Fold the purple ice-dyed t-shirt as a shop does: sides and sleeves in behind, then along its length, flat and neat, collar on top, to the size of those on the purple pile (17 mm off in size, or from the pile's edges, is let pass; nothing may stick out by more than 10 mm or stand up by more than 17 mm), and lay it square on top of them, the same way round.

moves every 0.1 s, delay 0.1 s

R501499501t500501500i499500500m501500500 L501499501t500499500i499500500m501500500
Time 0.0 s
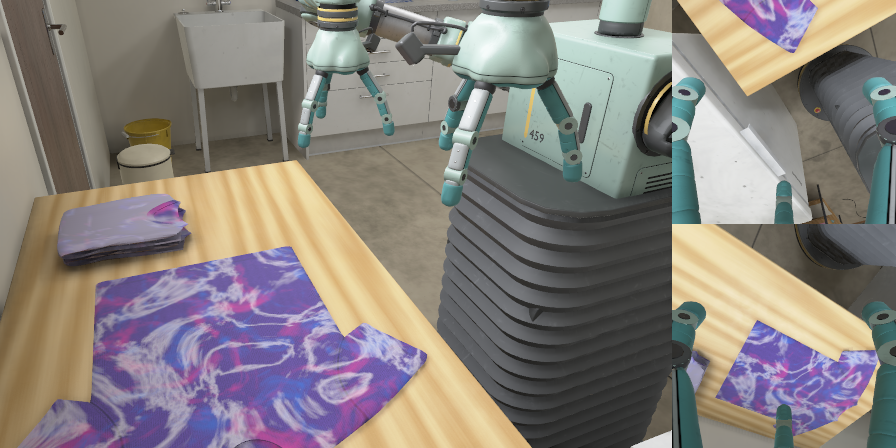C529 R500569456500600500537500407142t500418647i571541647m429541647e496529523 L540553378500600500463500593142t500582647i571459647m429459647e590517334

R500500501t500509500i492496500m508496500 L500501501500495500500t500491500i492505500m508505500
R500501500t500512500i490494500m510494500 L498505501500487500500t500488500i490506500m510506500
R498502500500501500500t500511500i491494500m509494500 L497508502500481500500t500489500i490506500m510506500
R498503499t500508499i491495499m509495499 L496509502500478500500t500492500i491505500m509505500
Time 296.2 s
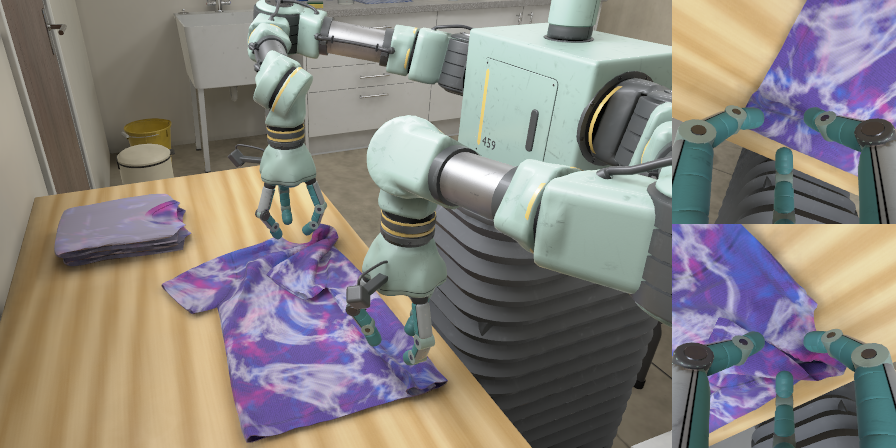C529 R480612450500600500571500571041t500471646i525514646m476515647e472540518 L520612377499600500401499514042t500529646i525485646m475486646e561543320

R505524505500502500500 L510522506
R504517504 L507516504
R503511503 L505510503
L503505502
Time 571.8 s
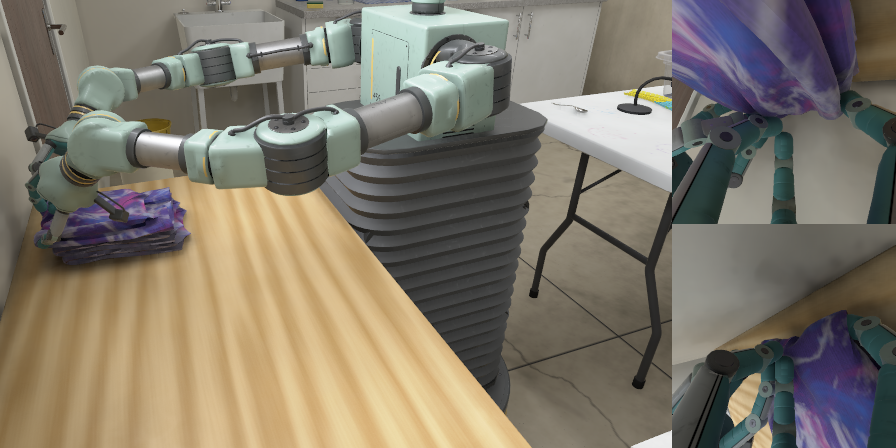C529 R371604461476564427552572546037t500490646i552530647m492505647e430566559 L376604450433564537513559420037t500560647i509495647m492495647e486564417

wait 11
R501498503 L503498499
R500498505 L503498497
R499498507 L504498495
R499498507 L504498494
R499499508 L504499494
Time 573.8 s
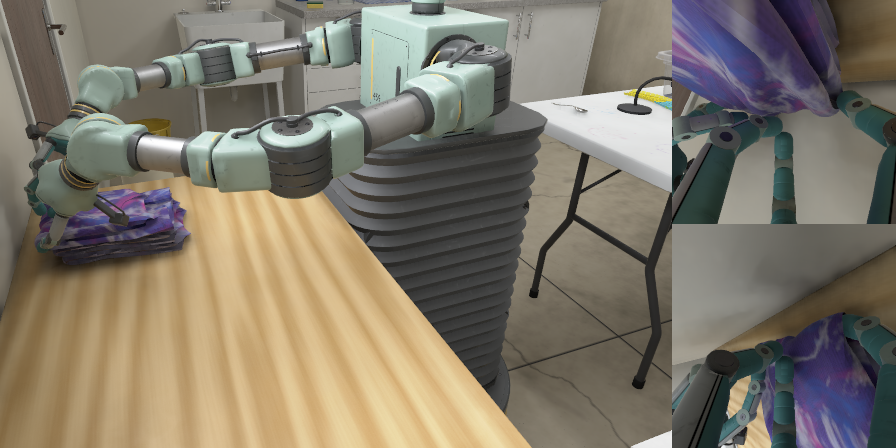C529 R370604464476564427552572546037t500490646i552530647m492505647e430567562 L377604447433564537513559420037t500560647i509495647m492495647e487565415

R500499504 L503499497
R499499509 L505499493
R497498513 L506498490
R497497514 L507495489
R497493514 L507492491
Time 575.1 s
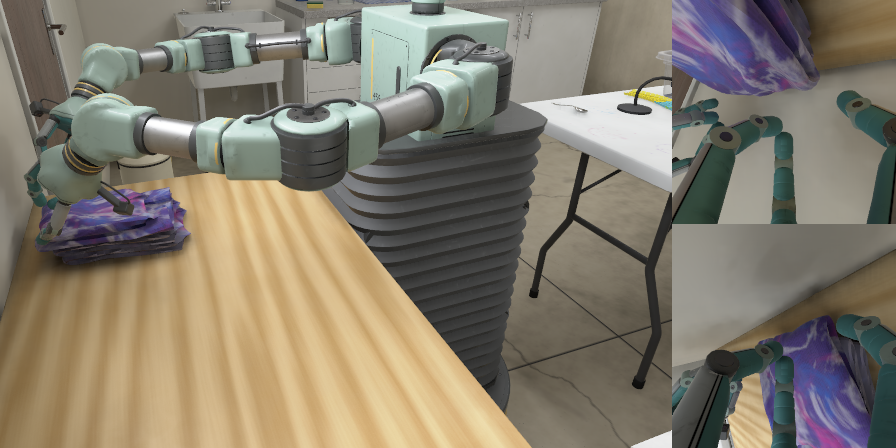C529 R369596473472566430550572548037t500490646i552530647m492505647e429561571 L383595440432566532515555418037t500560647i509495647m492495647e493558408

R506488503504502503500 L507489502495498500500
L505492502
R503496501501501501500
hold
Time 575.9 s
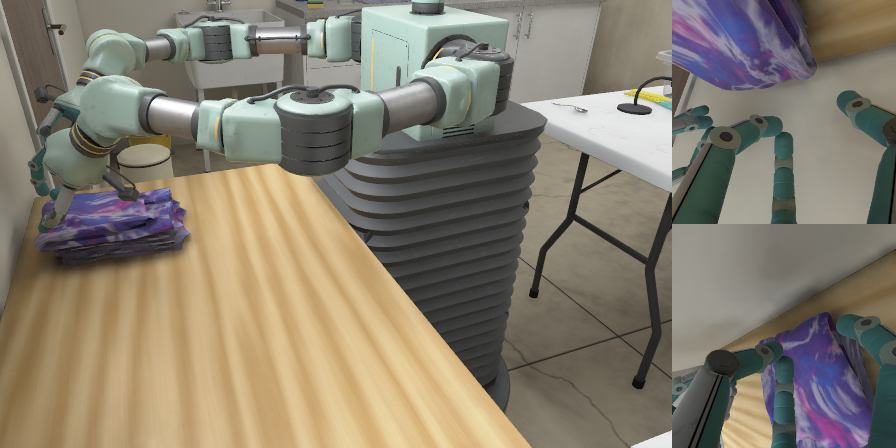C529 R371592474467568435548572550037t500490646i552529647m492505647e428556573 L385592441431568526517549415037t500560647i509495647m492495647e494554407

R506498503505500500500t500470500i489494499m472516500 L506499502496499497500
R508498504507501500500t500476500i500500499m478512500 L508498502495499495500
R509498505509502501500 L510498501494498494500
R511499505510502501500t500494500 L512498501492498494500
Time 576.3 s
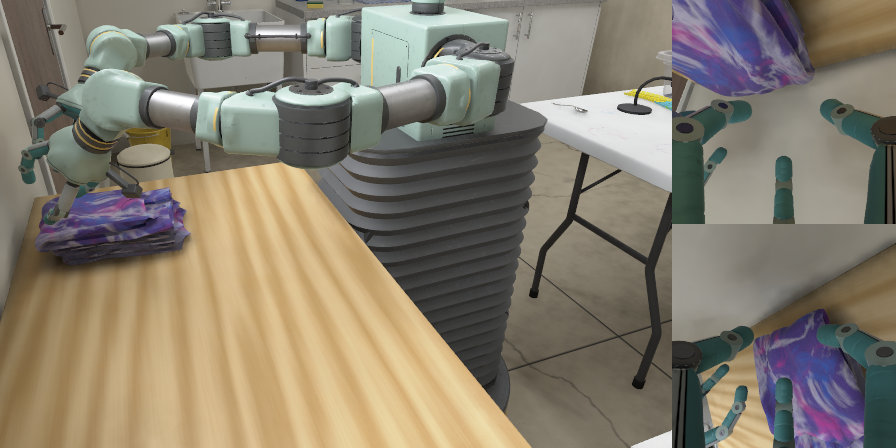C529 R372592475467572439549569554068t500459647i537521647m465520647e428554572 L386592441434572522520545413071t500545647i537479647m463478647e493551407

R511499506511502501500 L513499501491497493500i501499500
R511498507511502500500 L513499502491497493500
R511499508512503500500 L513499502491497492500
R512499508512503500500 L514500502491498492500
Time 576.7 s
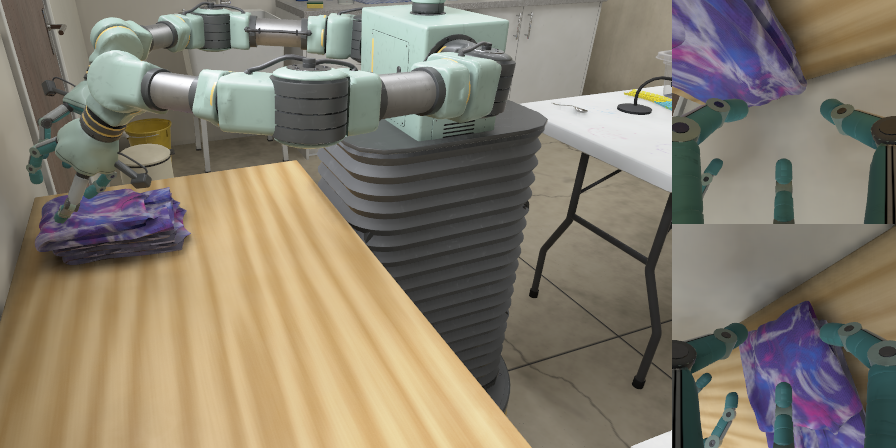C529 R376592478465579449550562561074t500455647i539522647m461522647e429549571 L390592441440579512526534410074t500545647i539478647m461477647e493546409

R513499507513502501500 L514499502490498491500
R512498507513502500500 L514499502490497492500
R512498507513502500500 L514499502490497492500
R511499507512503500500 L514500502491497492500
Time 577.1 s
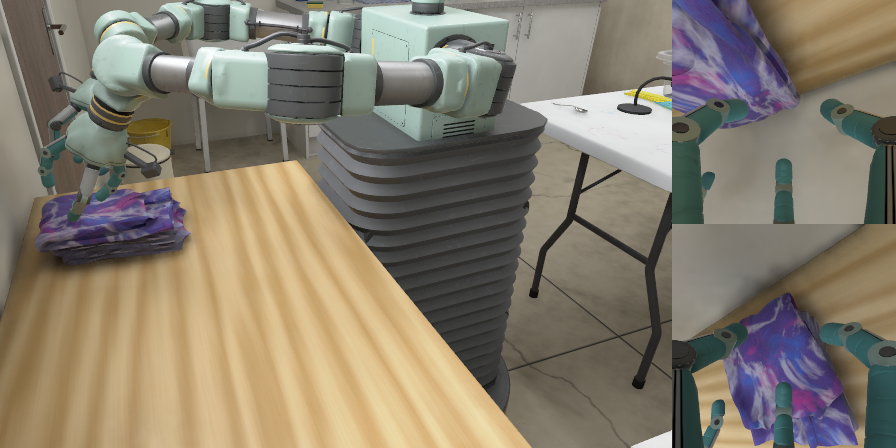C529 R379593481463585463551552569074t500455647i539522647m461522647e429542568 L395593441448585501531520407074t500545647i539478647m461477647e491540412

R512500506511503501500 L513500502492498492500
R511499506510502501500 L512499502492498493500
R510499506510502500500 L511499502492498494500
R509498505509502500500 L510499501493498494500
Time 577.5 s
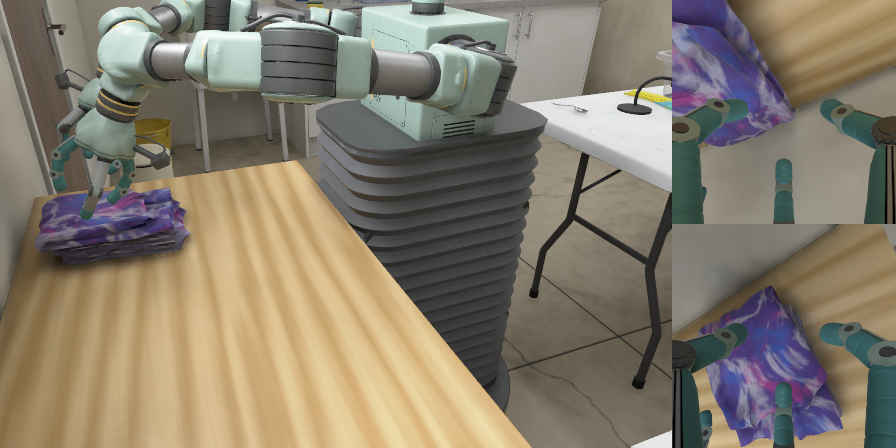C529 R383593483461589476553543573074t500455647i539522647m461522647e430537564 L399593442456589491535508407074t500545647i539478647m461477647e489535415

R507499504508502500500 L508499501494498495500
R505498503 L505499501
hold
L502499501
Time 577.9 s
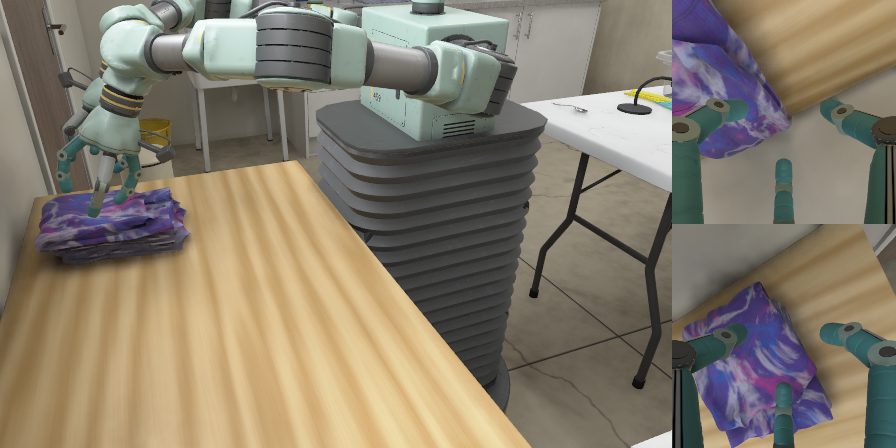C529 R385593484461591484554536576074t500455647i539522647m461522647e431534560 L402593442461591484537500407074t500545647i539478647m461477647e488532419

hold
hold
R501503500 L501502501
R501507500 L502506501501501500500
R500511501 L502510502
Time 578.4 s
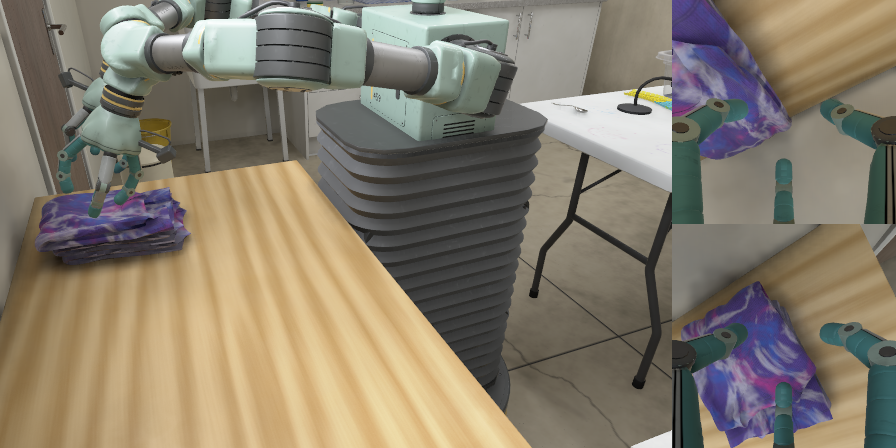C529 R385594485461591484554536576074t500455647i539522647m461522647e431534561 L402594442461591484537500407074t500545647i539478647m461477647e488532419

R500511501 L502510502
R500511501 L502510502
R500510501 L502510502
R500511501 L502510501
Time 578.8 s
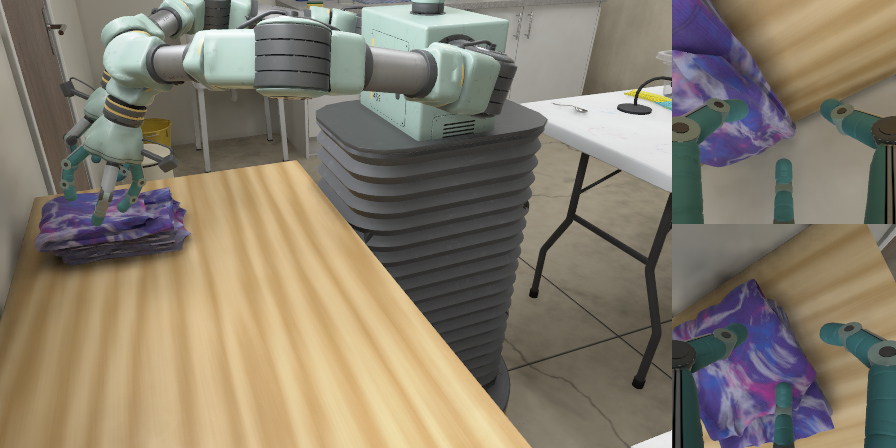C529 R384598485461591484554536576074t500455647i539522647m461522647e431536560 L402598442461591485537500407074t500545647i539478647m461477647e487534418

R500511501 L502509501
R499511501 L502509501
R499510501 L502509502
R500510501 L502510502
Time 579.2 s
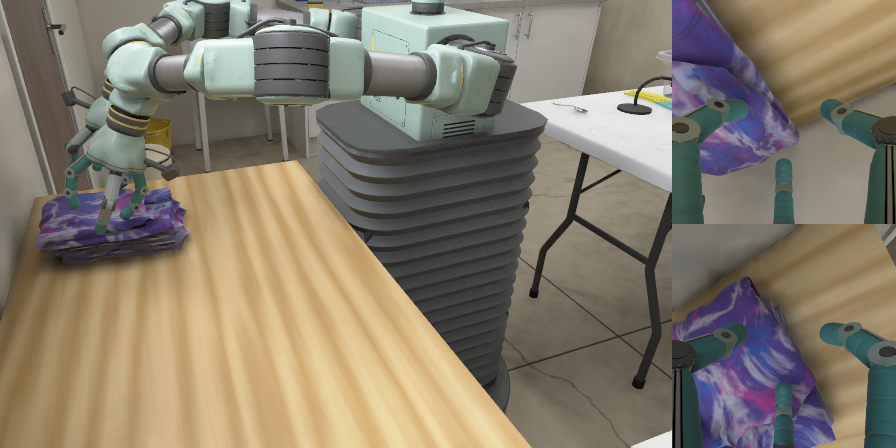C529 R384602485461591484554536576074t500455647i539522647m461522647e430539560 L402602443461591485537500407074t500545647i539478647m461477647e487536418

R500510501 L502509502
R501507501 L502506501
hold
hold
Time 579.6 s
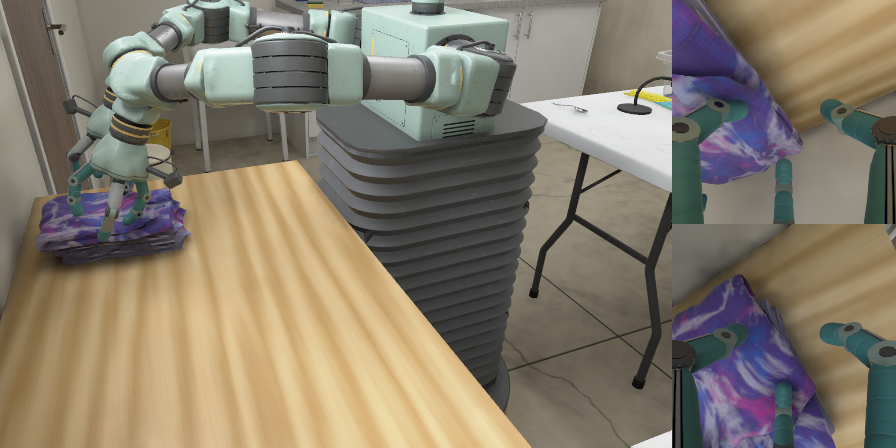C529 R383606485461591484555536576074t500455647i539522647m461522647e430542560 L403605443461591485537500407074t500545647i539478647m461477647e487538418

R501498500
hold
L501499501
R501500500 L501500501
R501501501500500501500 L501501501499500500500
R501503501 L501501500
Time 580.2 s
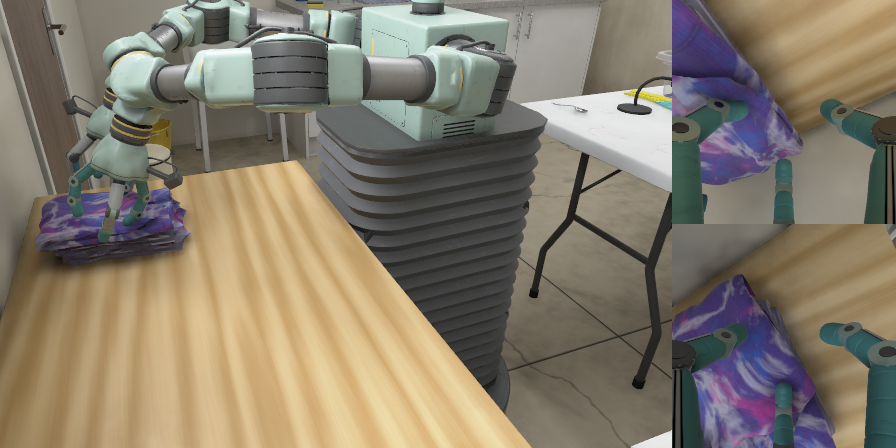C529 R383606485461591484554536576074t500455647i539522647m461522647e430542560 L403605443461591485537500407074t500545647i539478647m461477647e487539418

R502503501 L501502500
hold
hold
Rm500501500
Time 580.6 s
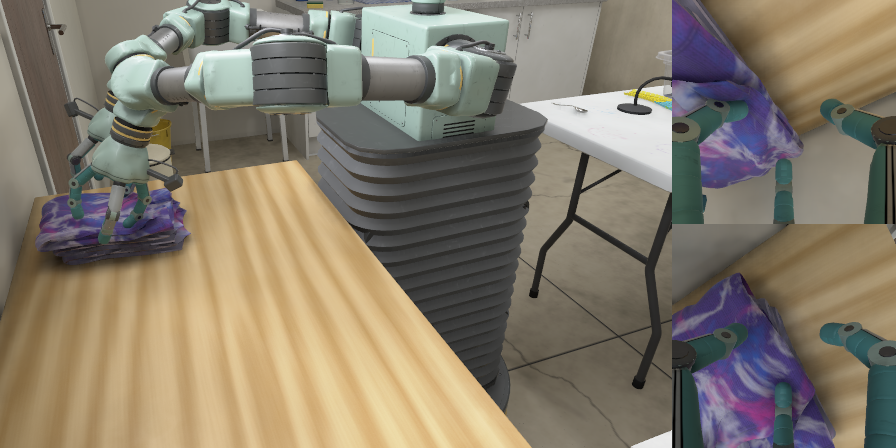C529 R384607485460590484554537576073t500455647i539522647m461522647e430542560 L403606443461591484537500407074t500545647i539478647m461477647e486539418

L501499501
Li501500500
Rm500502500
hold
hold
R500500500m499502500 Li501499500
hold
hold
R501499501
Rm499502500
hold
hold
hold
Rm499502501
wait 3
R502500501 L502500500
L502501501500499500500
